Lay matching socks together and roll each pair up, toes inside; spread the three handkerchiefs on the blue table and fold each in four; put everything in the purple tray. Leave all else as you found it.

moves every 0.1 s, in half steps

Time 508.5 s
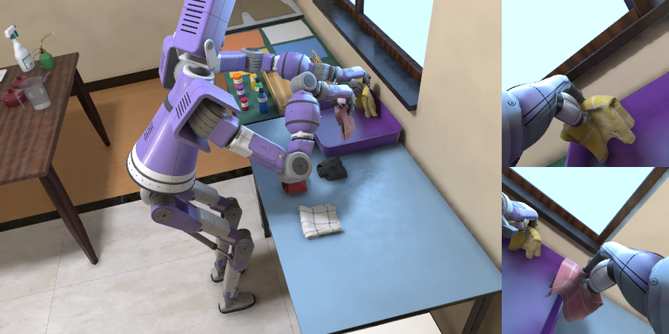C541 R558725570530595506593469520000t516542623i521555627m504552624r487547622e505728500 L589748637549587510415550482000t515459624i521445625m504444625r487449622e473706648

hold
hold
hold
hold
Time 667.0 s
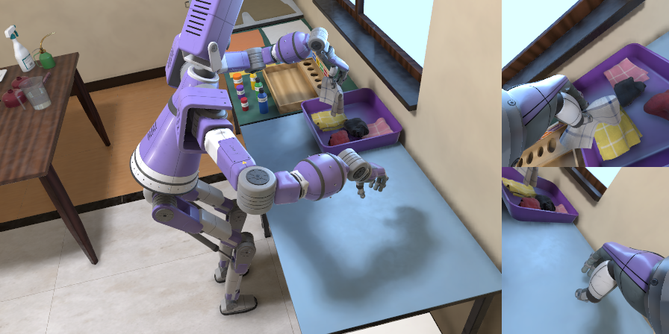C541 R562746486503600502574497567036t515521624i521573625m504573625r487573622e480684433 L558738630481598496404481480001t515463625i521447626m504446625r487452622e475708650

L529544515
L531540513500500502500
L534536510
L540532507
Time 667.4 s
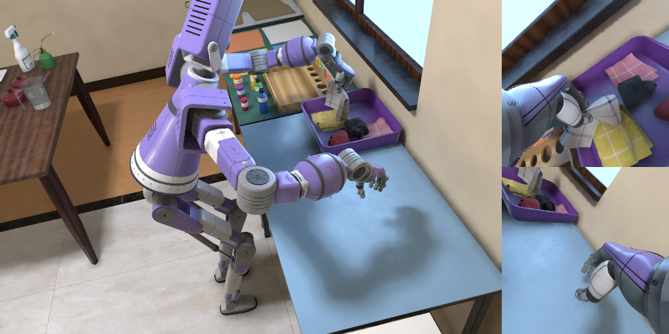C541 R562746486503600502574497567036t515521624i521573625m504573625r487573622e480684433 L564745633479598495404479480001t515463625i521447626m504446625r487452622e479708646

L542530507501500496500
L542526507501500494500
L542522509503500493500
L540518507503500493500
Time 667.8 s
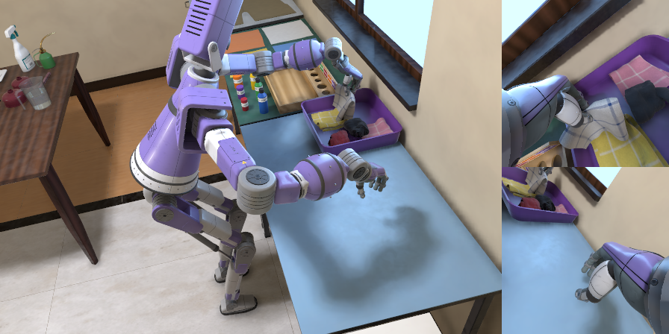C541 R562746486503600502574497567036t515521624i521573625m504573625r487573622e480684433 L573750634482598496404481480001t515463625i521447626m504446625r487452622e484707640

L532514507501500494500
L521508504
L511502502
hold
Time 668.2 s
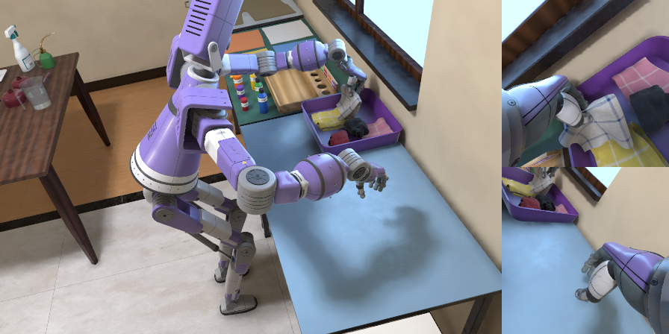C541 R562746486503600502574497567036t515521624i521573625m504573625r487573622e480684433 L578752635484599496403484480001t515463625i521447626m504446625r487452622e487706637

hold
hold
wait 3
L504502501502500498500
L508502501501500494500
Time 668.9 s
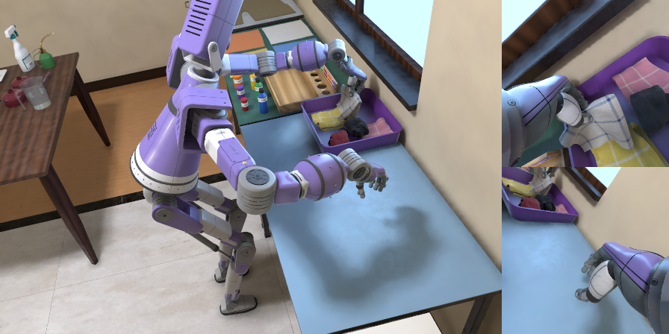C541 R562746486503600502574497567036t515521624i521573625m504573625r487573622e480684433 L578752635485599497403485480001t515463625i521447626m504446625r487452622e487706637

L513504502502500487500
L517506503503498483500
L519510503505498481500
L519512503505500481500
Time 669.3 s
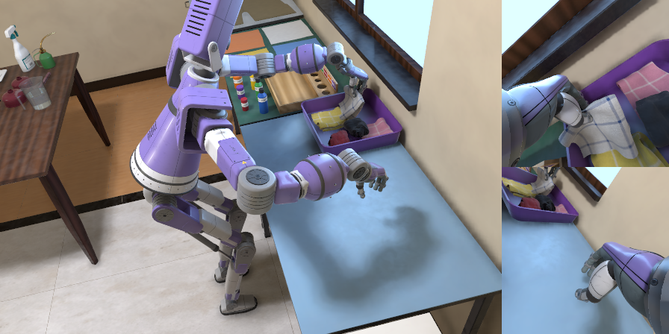C541 R562746486503600502574497567036t515521624i521573625m504573625r487573622e480684433 L582754636496600499402496479001t515463625i521447626m504446625r487452622e485709638

L517516503505500481500
L517520503503500483500
L517526503503500485500
L517530503503500485500
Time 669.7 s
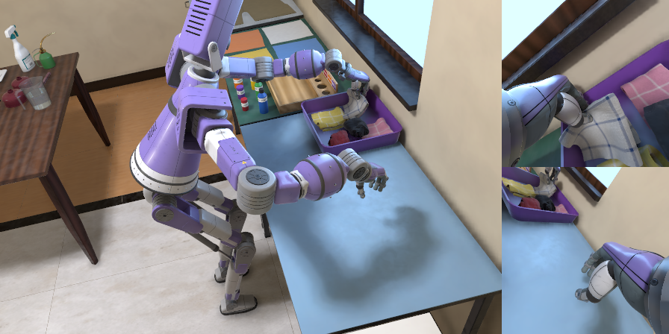C541 R562746486503600502574497567036t515521624i521573625m504573625r487573622e480684433 L586758637508600502403508479001t515463625i521447626m504446625r487452622e484713637

L513532502502500487500
L509532503502500487500
L504532501502500487500
L502530500502500489500
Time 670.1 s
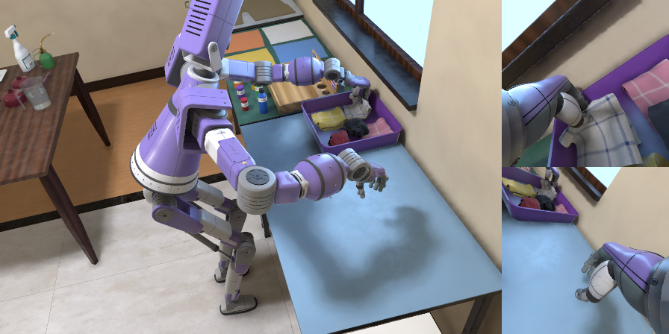C541 R562746486503600502574497567036t515521624i521573625m504573625r487573622e480684433 L588764637516599504404517479001t515463625i521447626m504446625r487452622e482717636

L500522500503500491500
L500516500
hold
L500502500500500498500
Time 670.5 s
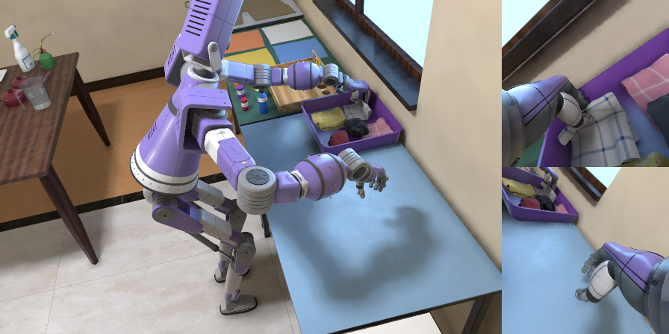C541 R562746486503600502574497567036t515521624i521573625m504573625r487573622e480684433 L588768637520598505404521480001t515463625i521447626m504446625r487452622e481719635

hold
hold
hold
L504500501
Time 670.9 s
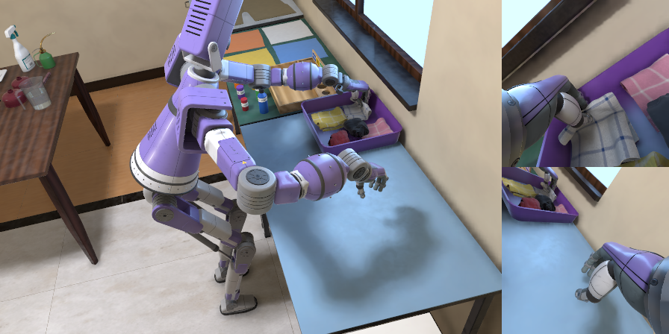C541 R562746486503600502574497567036t515521624i521573625m504573625r487573622e480684433 L588768637521598505404521480001t515463625i521447626m504446625r487452622e480719636

L506500501502500498500t500499500i500500499r500498500
L506500501501500496500t500502500i500496500m500496500r500493500
L504502501501500496500t500501500m500497500r500490501
L504500501501500496500t500506500i500491500m500492500r500485501
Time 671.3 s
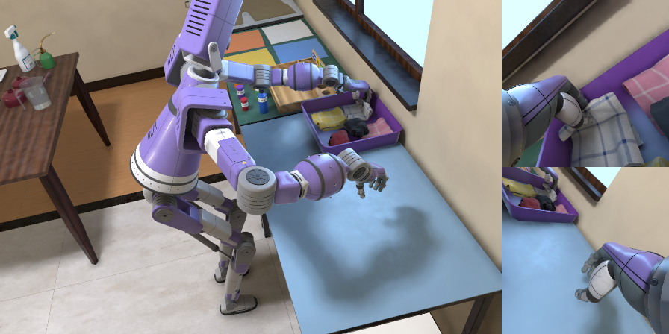C541 R562746486503600502574497567036t515521624i521573625m504573625r487573622e480684433 L590768638523597506405524480005t515464625i521444626m504443625r487444623e481719635

L506502499501500496500t500501500i500497500m500498500r500495499
L506500499499500496500t500506500i500493500m500494500r500493499
L506500501499500494500t500501500i500499500m500499500r500500499
L505498503501500494500t500507500i500494500m500493500r500493500
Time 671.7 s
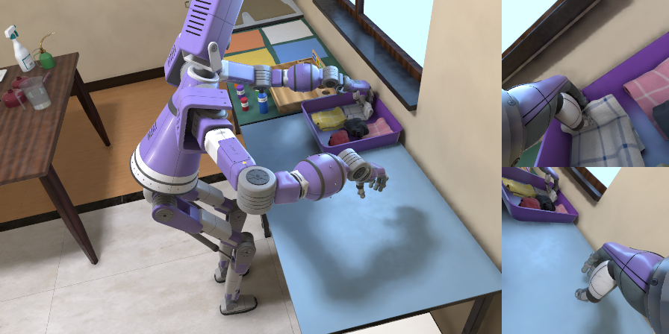C541 R562746486503600502574497567036t515521624i521573625m504573625r487573622e480684433 L591768638527596506406527480015t515468625i521438626m504438625r487437622e481720635

L502500502503500491500t500501500i500499500m500499500r500499500
L502496500502500489500t500506500i500494500m500494500r500494500
L502498500502500489500t500501500i500499500m500499500r500499500
L504496501503500491500t500507500i500493500m500493500r500494500
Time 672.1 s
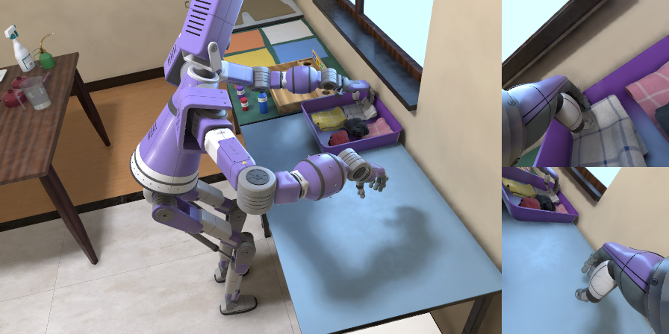C541 R562746486503600502574497567036t515521624i521573625m504573625r487573622e480684433 L592767638533594507408534480024t515473625i521434626m504434625r487433622e479722635

L502498502503500491500r500495500
hold
hold
hold
hold
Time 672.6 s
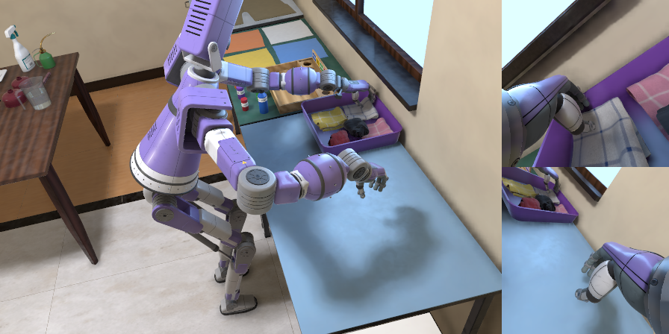C541 R562746486503600502574497567036t515521624i521573625m504573625r487573622e480684433 L592767638536593508409537481034t515478625i521428626m504429625r487428622e478723635

L498492498
L494482499t500502500i500499500m500499500r500499500
L486466499498500502500
L479454496497500505500m500499500e484486533
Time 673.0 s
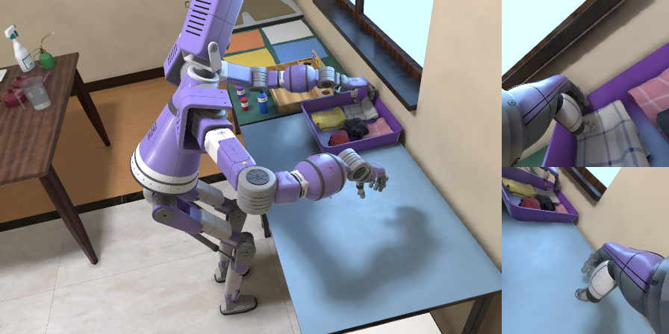C541 R562746486503600502574497567036t515521624i521573625m504573625r487573622e480684433 L591763638536593508409536481036t515479625i521428626m504428625r487427622e477723637

L472446493497502507500t500504500i500496500m500496500r500496500e484484535
L470442493497502509500t500502500i500498500m500498500r500498500e486484533
L468446491498500511500t500507500i500493500m500493500r500493500e487486529
L468446491498500511500t500501500i500499500m500499500r500499500
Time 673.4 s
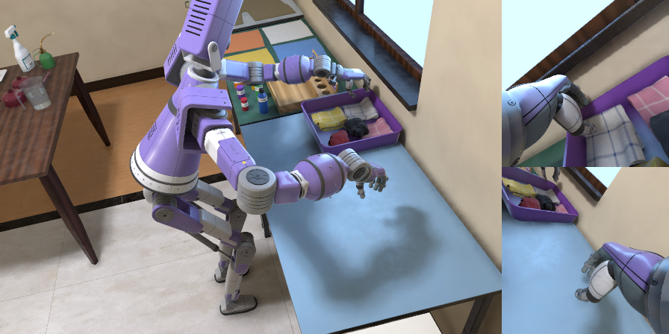C541 R562746486503600502574497567036t515521624i521573625m504573625r487573622e480684433 L584751636530595506407530480045t515483625i521423626m504423625r487422622e473720644

L464446490498500511500t500506500i500494500m500494500r500494500
L461448489498500511500t500501500i500499500m500499500r500499500
L459450489499500508500t500507500i500493500m500493500r500493500
L461454487499500508500t500501500i500499500m500499500r500499500
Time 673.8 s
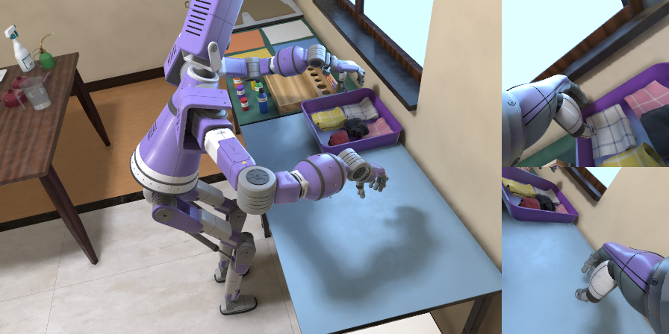C541 R562746486503600502574497567036t515521624i521573625m504573625r487573622e480684433 L576741634524597505405525480051t515486625i521420626m504420625r487419622e471717649

L459456485497500509500t500506500i500494500m500494500r500494500
L456458483497500509500t501502500i500498500m500498500r500498500
L454460484497500509500t501508500i500493500m500493500r500493500
L454462482499502508500t500503500i500498500m500498500r500498500
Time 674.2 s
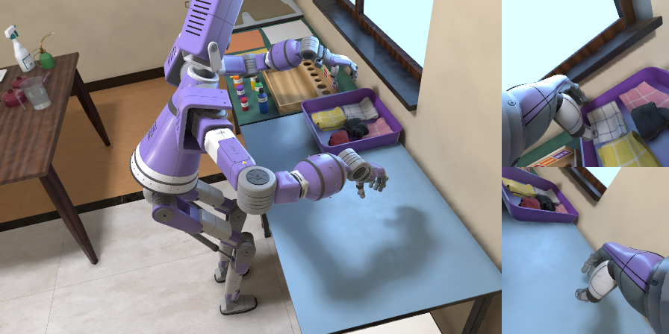C541 R562746486503600502574497567036t515521624i521573625m504573625r487573622e480684433 L566731630519598503404519480064t515493625i521413626m504414625r487413622e469714652

L452464482499500508500t500507500i500493500m500493500r500493500
L454468482499500506500t500503500i500497500m500497500r500497500
L465476486499500504500t500508500i500492500m500491500r500492500e492486514
L478486490499500504500t500512500i500489500m500488500r500489500
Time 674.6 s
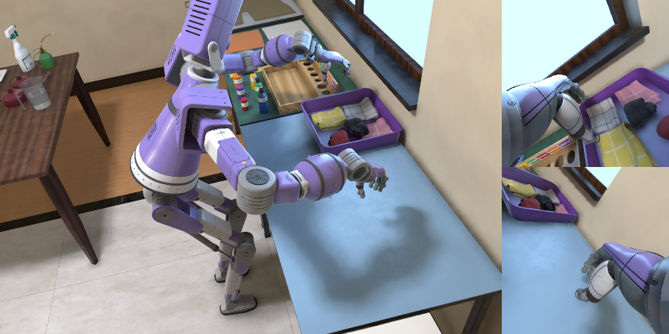C541 R562746486503600502574497567036t515521624i521573625m504573625r487573622e480683433 L557726627515599503403515480078t515500625i521407626m504407626r487406622e467712655

L489494496t500512499i500488499m500488500r500488500
hold
hold
L500500500
Rt500498500i500502500m500502500r501502500
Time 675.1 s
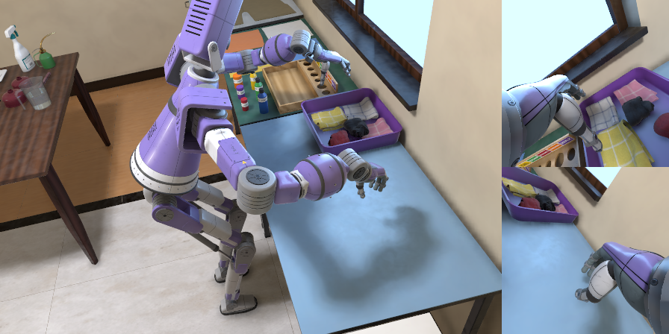C541 R562746486503600502574497567037t515521624i521573625m504573625r487573622e480683433 L556725626514599503403514480096t515510624i521398625m504397626r487396622e466711656

R498496500 L495498497
R494492499t500497500i500503500m500502500r500502500 L489496494m500499500r500499499
R489486498t500496500i500504500m500504500r500504500 L478492492
R483482497t500497500i500502500m500502500r500502500 L470490489t500501500
